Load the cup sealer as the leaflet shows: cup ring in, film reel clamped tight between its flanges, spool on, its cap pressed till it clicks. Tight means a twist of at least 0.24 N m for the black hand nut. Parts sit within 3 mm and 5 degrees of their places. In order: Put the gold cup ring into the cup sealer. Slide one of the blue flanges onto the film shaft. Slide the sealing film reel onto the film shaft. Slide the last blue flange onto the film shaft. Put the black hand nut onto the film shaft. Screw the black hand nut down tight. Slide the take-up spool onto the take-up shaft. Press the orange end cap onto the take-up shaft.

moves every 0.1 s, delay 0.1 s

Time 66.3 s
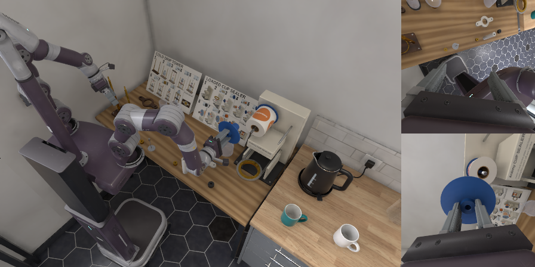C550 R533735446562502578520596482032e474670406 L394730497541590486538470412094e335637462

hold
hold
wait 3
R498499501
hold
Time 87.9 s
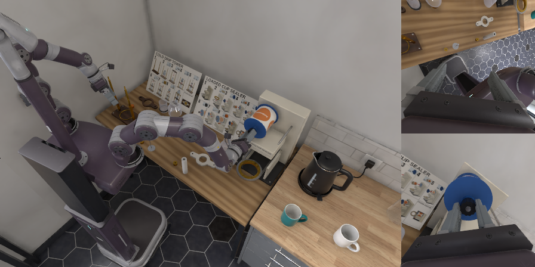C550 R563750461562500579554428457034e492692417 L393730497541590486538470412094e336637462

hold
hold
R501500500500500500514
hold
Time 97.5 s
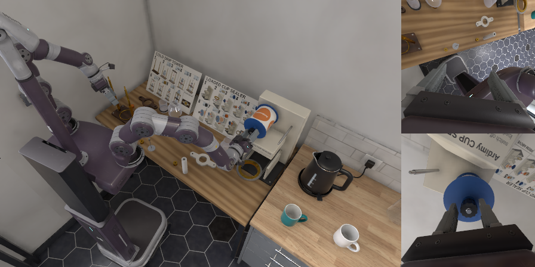C550 R565750463562500578441566547048e487695418 L394730497540590486538470412094e336637462

R499499500467500457500
R499498500467500458500
R498499500466500458500
R498499500466500457500
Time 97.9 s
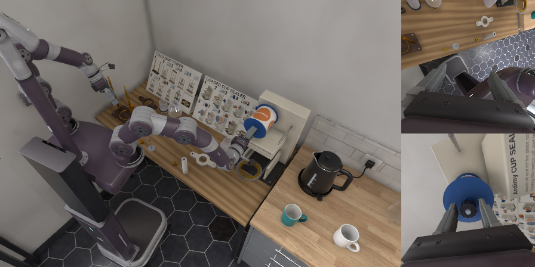C550 R566750463562500578496600503048e485697418 L394730497540590486538470412094e336637462

R499499500467500457500
R499499500467500457500
R499499500467500457500
R498499500475500469500
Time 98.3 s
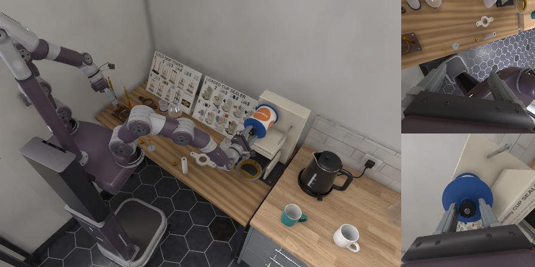C550 R566750463562500578554572457048e483699418 L394730497540590486538470412094e336637462

R498499500488500486500
hold
R499499500500500500472
R499499500501500500500
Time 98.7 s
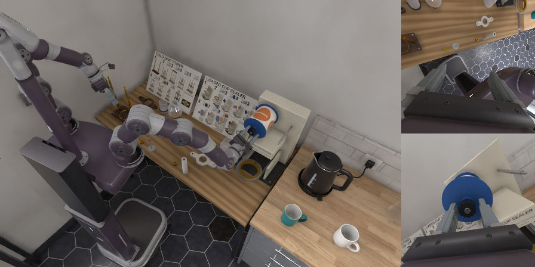C550 R565750463563501578570543443048e482699418 L394730497540590486538470412094e336637462

hold
hold
hold
R500499499509500511500
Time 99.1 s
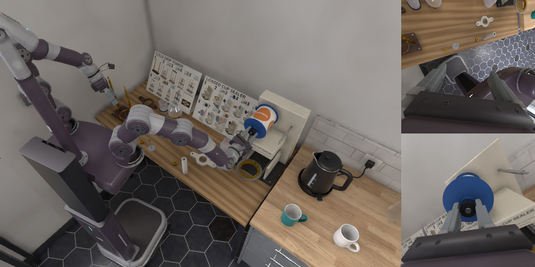C550 R565750463562500578571543444034e482700418 L394730497541590486538470412094e336637462

R500499499522500528500
R500499499531501540500
R500499499534501543500
R500499499534500543500
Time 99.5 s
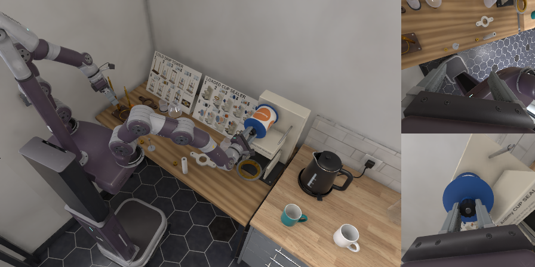C550 R565750463562500578543583466034e483698418 L394730498541590486538470412094e336637462

R500499499534500543500
R500499499534501544500
R500499499534501544500
R500499499534501543500
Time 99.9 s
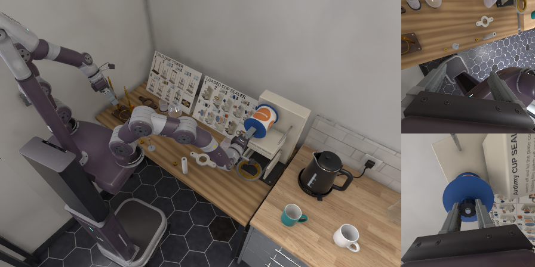C550 R565750463562500578483598514034e486697418 L394730498541590486538470412094e336637462

R500499499534501543500
R500499499534500544500
R500498499534500544500
R500498499534501544500
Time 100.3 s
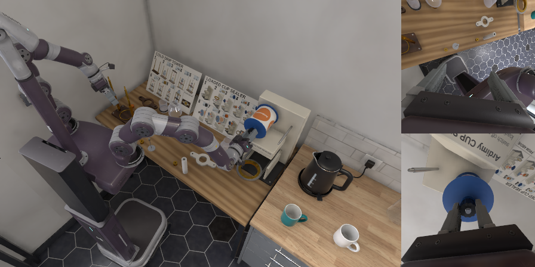C550 R565750463562500578433551553034e488695418 L394730498541590486538470412094e336637462

R500498499533500543500
R500498498534500543500
R500498498534500544500
R500498498534500543500
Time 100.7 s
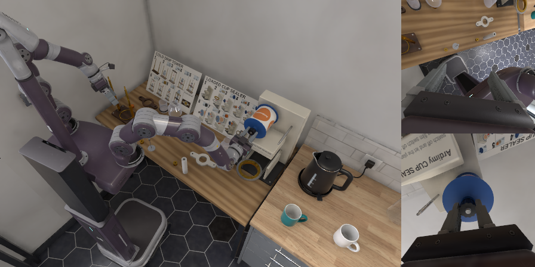C550 R565750463562500578425473560034e489694418 L394730498541590486538470412094e336637462

R500498498534500543500
R500498498534500543500
R500498498534500543500
R500498498534500543500
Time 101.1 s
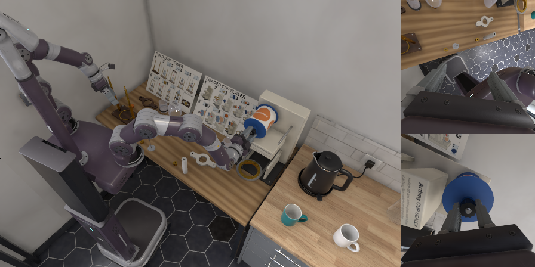C550 R565750463562500578470408524034e491693418 L394730498541590486538470412094e336637462

R500498498534500543500
R500498498534500543500
R500499498534500543500
R500499498534500543500
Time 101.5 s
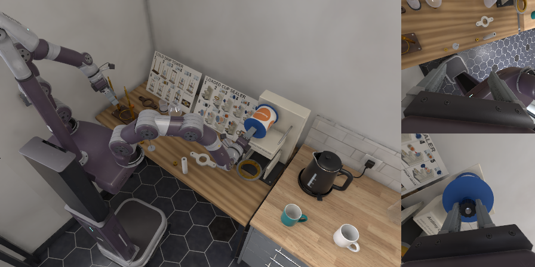C550 R565750463562500578524405481034e492692418 L394730498541590486538470412094e336637462

R500499498534500544500
R500499498526500533500
R500499498512500515500
hold
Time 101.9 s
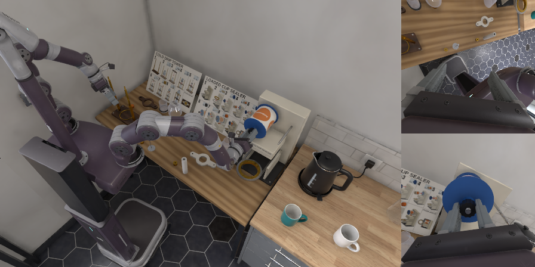C550 R565750463562500578565445448034e493692418 L394730498541590486538470412094e336637462

hold
R499499499
hold
hold
hold
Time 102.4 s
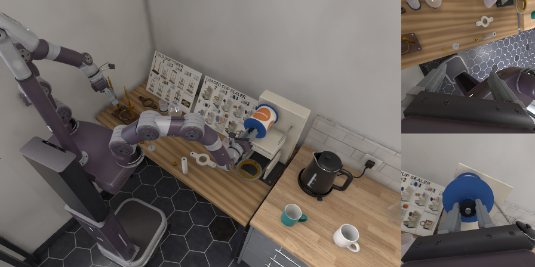C550 R565750463562500578566445448034e493692418 L394730497541590486538470412094e336637462

R499499500
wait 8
R499499500500500500514
hold
hold
hold
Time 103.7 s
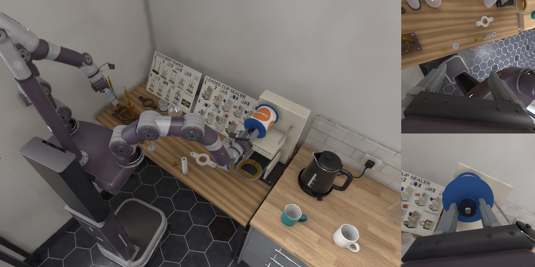C550 R565750463562500578566445448048e493692418 L394730497540590486538470412094e336637462

R498498500493500491500
R499498498479500474500
R499499498470500461500
R499499499467500457500
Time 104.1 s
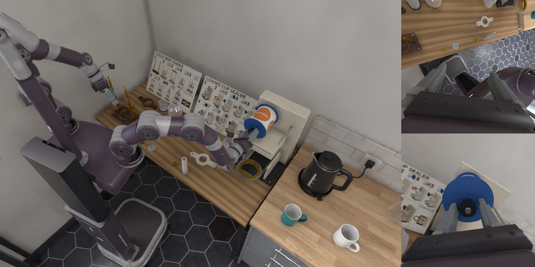C550 R565750463562500578555428457048e493691418 L394730497541590486538470412094e336637462

R499499499466500457500
R499498500466500457500
R499499500467500458500
R499499500467500458500
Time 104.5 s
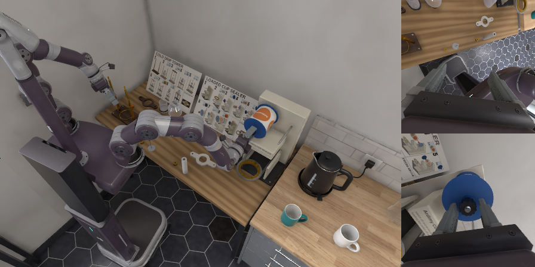C550 R565750463562500578490401508048e492692418 L394730497540590486538470412094e336637462

R498499500466500457500
R498498500466500457500
R499499500466500457500
R499499500466500457500
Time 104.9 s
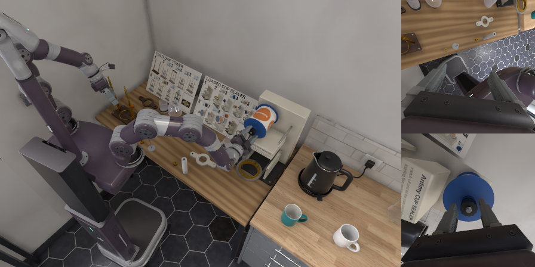C550 R565750463562500578442433546048e491693418 L394730497540590486538470412094e336637462

R498499500466500457500
R498498500467500458500
R499498500467500458500
R499499500467500458500
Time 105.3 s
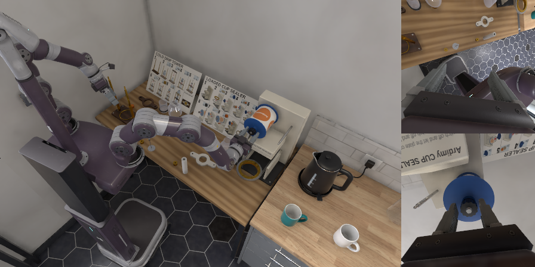C550 R565750463562500578422508562048e489694418 L394730497540590486538470412094e336637462

R499499500466500457500
R498499500466500457500
R498499500467500458500
R499499500467500458500
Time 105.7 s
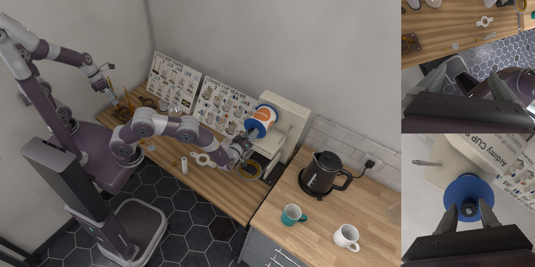C550 R566750463562500578450577539048e488695418 L394730497540590486538470412094e336637462

R499499500467500457500
R498499500467500457500
R498499500466500457500
R499498500466500458500
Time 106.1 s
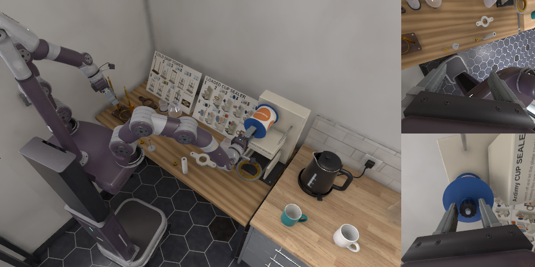C550 R565750463562500578516598487048e485697418 L394730497540590486538470412094e336637462

R499499500467500457500
R499499500467500457500
R498499500474500467500
R498498500487500484500
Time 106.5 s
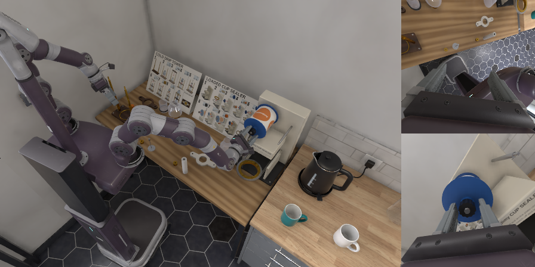C550 R566750463562500578562561450048e484698418 L394730497540590486538470412094e336637462

R499499500497500496500
R499499500
R499499500500500500472
hold
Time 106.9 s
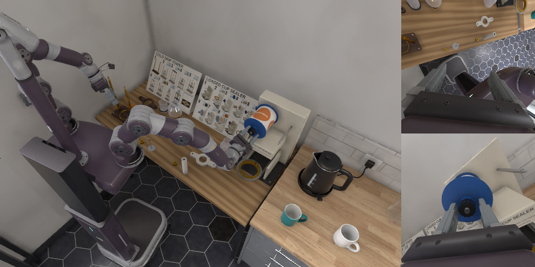C550 R566750463562500578570545444048e483699418 L394730497541590486538470412094e336637462

hold
R500499499
R500499499508500510500
R500499499521500526500
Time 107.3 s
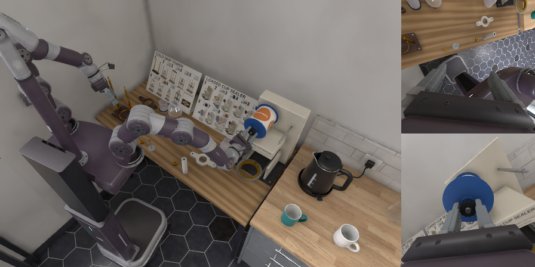C550 R565750463562500578569547445034e483699418 L394730498541590486538470412094e336637462

R500499499530501538500
R500499499533501543500
R500499499534501544500
R500499498534501543500
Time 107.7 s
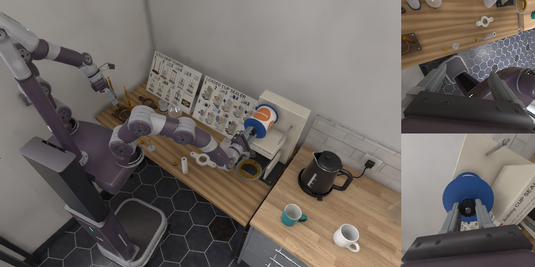C550 R565750463562500578530592476034e485697418 L394730498541590486538470412094e336637462

R500499498534501543500
R500499498534501544500
R500499498534501544500
R500499498533501543500
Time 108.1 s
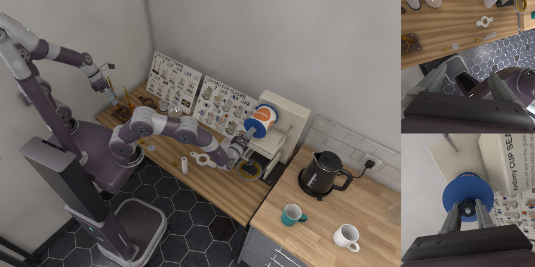C550 R565750463562500579476595520034e487696418 L394730498541590486538470412094e336637462

R500499498533501543500
R500499498534501544500
R500499498534500544500
R500499498533500543500
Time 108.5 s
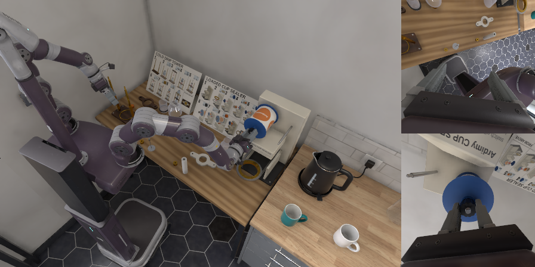C550 R565750463562500578429543556034e489695418 L394730498541590486538470412094e336637462

R500499498533500543500
R500499498534500544500
R500499498534500544500
R500499498534500544500
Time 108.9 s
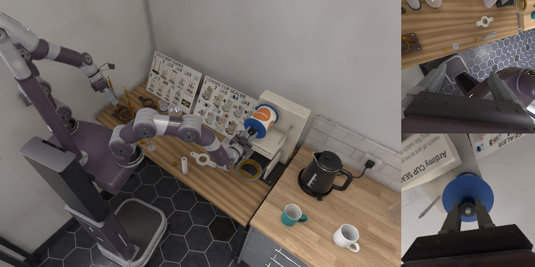C550 R565750463562500578426466558034e490694418 L394730498541590486538470412094e336637462

R500499498534500544500
R500499498534500543500
R500499498534500543500
R500499498534500543500
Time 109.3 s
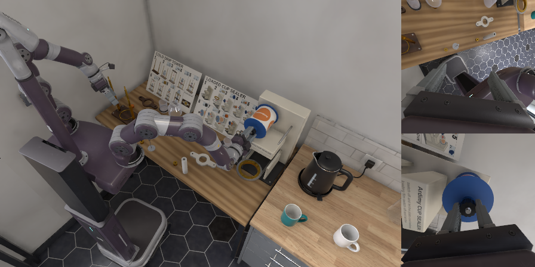C550 R565750463562500578469408525034e492693418 L394730498541590486538470412094e336637462

R500499498534500544500
R500498498534500543500
R499498498534500543500
R499498498534500543500
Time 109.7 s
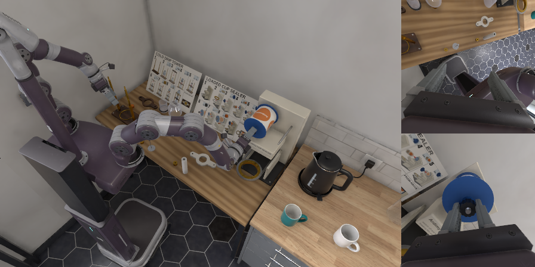C550 R565750463562500578530408476034e493692418 L394730498541590486538470412094e336637462

R499498497527500534500
R499498497514500517500
hold
hold
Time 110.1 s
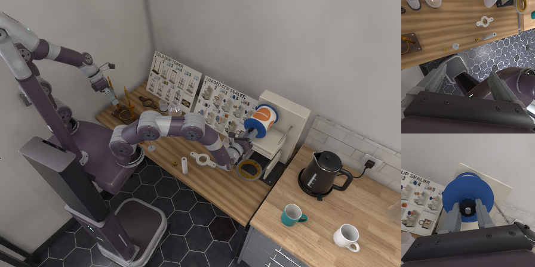C550 R565750463562500578565445448034e493691418 L394730498541590486538470412094e336637462

R499499499
hold
hold
hold
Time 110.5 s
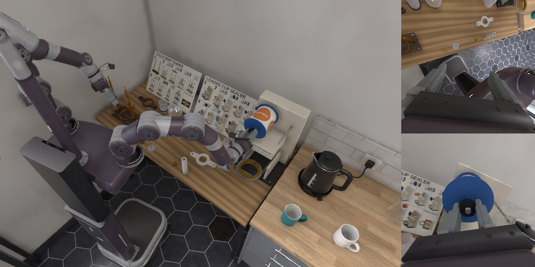C550 R565750463562500578565445448034e493691418 L394730497541590486538470412094e336637462

R499499499500500500514
hold
hold
R498498499
R498498500499500499500
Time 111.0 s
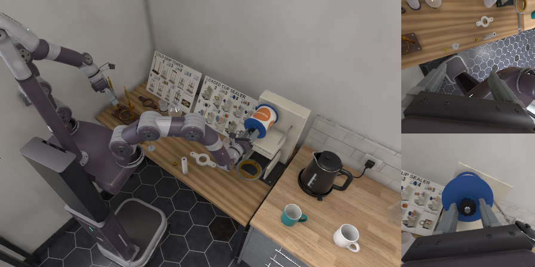C550 R566750463562500578565445448048e493691418 L394730497540590486538470412094e336637462

R498498500489500486500
R499498499476500469500
R499499499469500460500
R499500499467500457500
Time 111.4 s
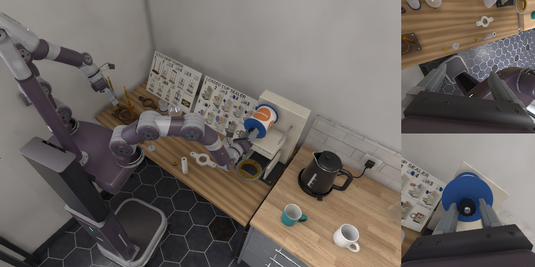C550 R565750463562500578545418464048e493692418 L394730497541590486538470412094e336637462

R499499500466500457500
R498498500466500458500
R498498500466500457500
R499499500467500457500
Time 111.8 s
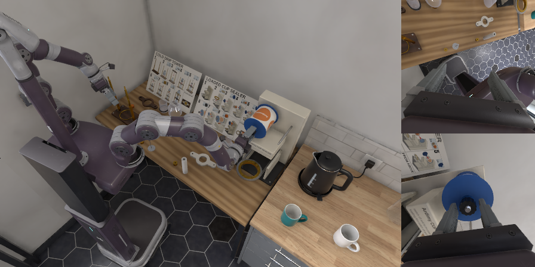C550 R566750463562500578492400506048e492692418 L394730497540590486538470412094e336637462

R499499500467500458500
R498499500466500458500
R499499500466500457500
R499499500467500458500
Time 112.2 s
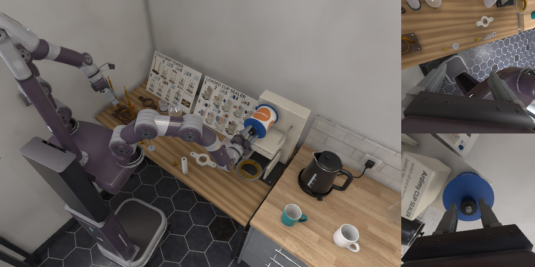C550 R565750463562500578438438549048e491693418 L394730497540590486538470412094e336637462

R498499500466500458500
R498498500466500457500
R499498500466500457500
R499499500467500457500
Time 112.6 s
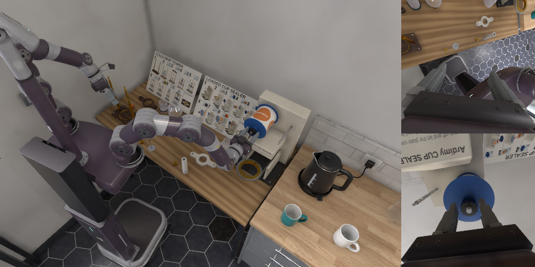C550 R565750463562500578422514562048e490694418 L394730497540590486538470412094e336637462

R498499500467500457500
R498499500466500458500
R499499500466500458500
R499499500467500457500
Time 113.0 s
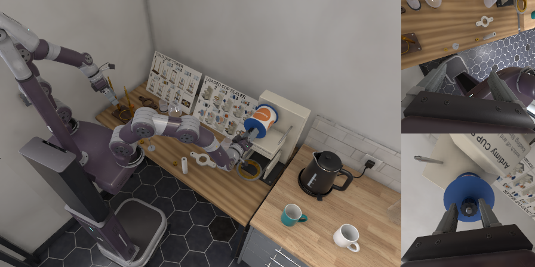C550 R566750463562500578454581536048e488695418 L394730497540590486538470412094e336637462

R499498500467500457500
R498499500467500458500
R498499500467500457500
R499499500466500457500
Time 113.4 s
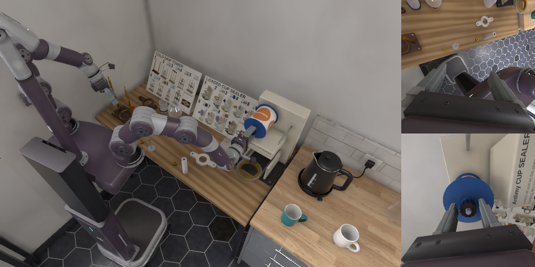C550 R566750463562500578513598489048e486696418 L394730497540590486538470412094e336637462

R499499500466500457500
R498499500467500458500
R498498500478500471500
hold
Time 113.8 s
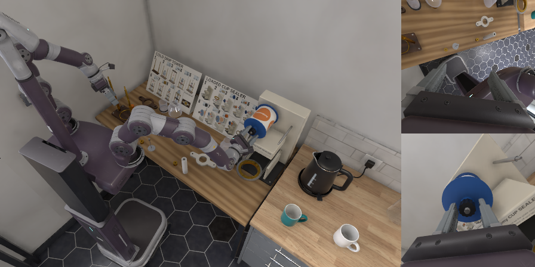C550 R565750463562500578565556448048e484698418 L394730497540590486538470412094e336637462

R499499500499500498500
R499499500500500500472
hold
hold
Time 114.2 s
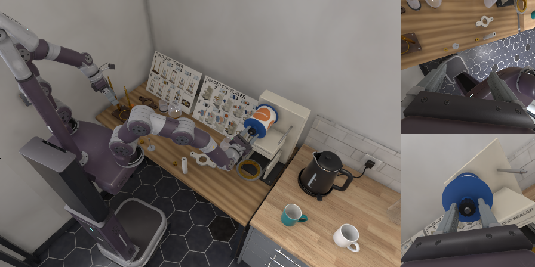C550 R565750463562500578570544445034e484698418 L394730497541590486538470412094e336637462

hold
R500499499501500501500
R500499499511500515500
R500499499525500532500
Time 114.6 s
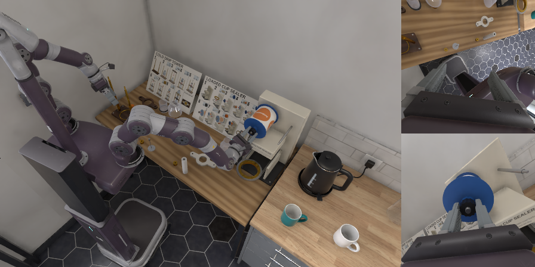C550 R565750463562500578569548445034e484698418 L394730498541590486538470412094e336637462

R500499499532501541500
R500499499534501543500
R500499499534500543500
R500499499534500544500
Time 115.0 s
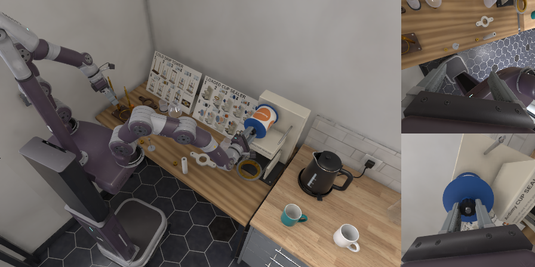C550 R565750463562500578533591474034e486697418 L394730498541590486538470412094e336637462

R500499498534500544500
R500499498534500544500
R500499498534500544500
R500499498534500544500
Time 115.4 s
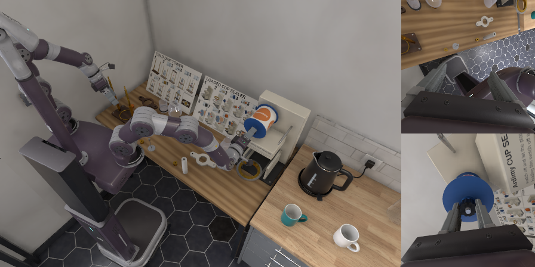C550 R565750463562500578471593523034e488695418 L394730498541590486538470412094e336637462

R500499498534500544500
R500498498534500544500
R500498498534500544500
R500498498534500543500
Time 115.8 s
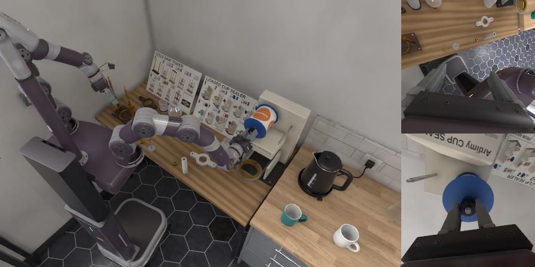C550 R565750463562500578425527560034e490694418 L394730498541590486538470412094e336637462

R500498498534500544500
R500498498533500543500
R500498498522500529500
R500498498509500512500
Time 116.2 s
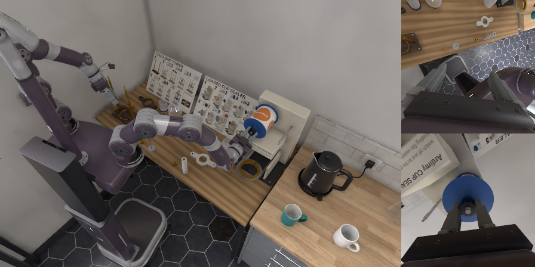C550 R565750463562500578429458556034e491693418 L394730498541590486538470412094e336637462

hold
hold
R500498498505500507500
R500498498511500514500
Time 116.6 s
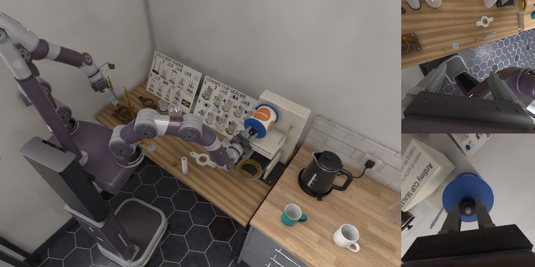C550 R565750463562500578434446553034e491693418 L394730498541590486538470412094e336637462

R500498498513500516500
R500498498513500516500
R500498498513500516500
R500498498513500516500
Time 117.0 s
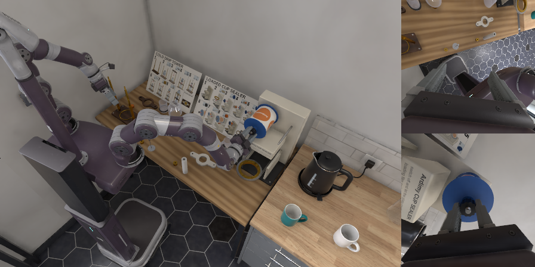C550 R565750463562500578448425541034e491693418 L394730498541590486538470412094e336637462

R500498498513500517500
R500498497513500517500
R500498497513500516500
R500498497513501516500
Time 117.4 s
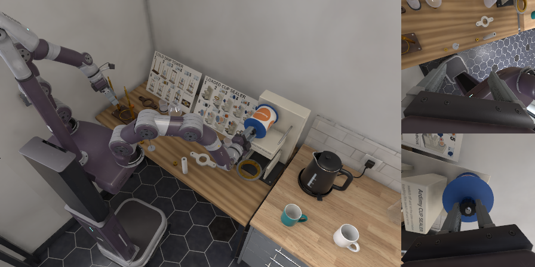C550 R565750463562500578468409526034e492692418 L394730498541590486538470412094e336637462

R500498498513501516500
R500498498513501517500
R500498497513501517500
R500498497513501516500
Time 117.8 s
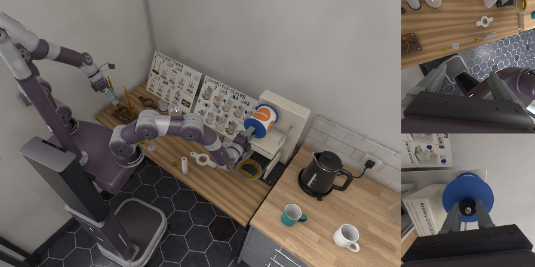C550 R565750463562500578491401507034e492692418 L394730498541590486538470412094e336637462

R500498497513501516500
R500498497513501516500
R500499497513501517500
R500499497513501517500
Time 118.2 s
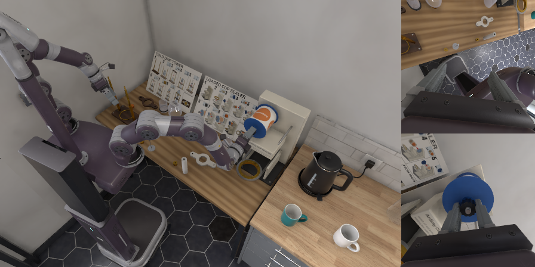C550 R565750463562500579514402489034e493692418 L394730498541590486538470412094e336637462

R500499497513501517500
R500499497513501517500
R500499497513501517500
R500499497513501516500
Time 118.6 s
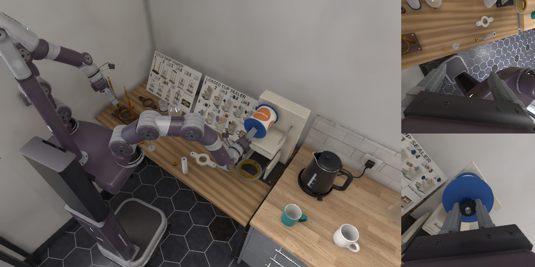C550 R565750463562500579537412471034e493692418 L394730498541590486538470412094e336637462

R500499497513501516500
R500499497513501517500
R500499497513501517500
R500499497512501516500
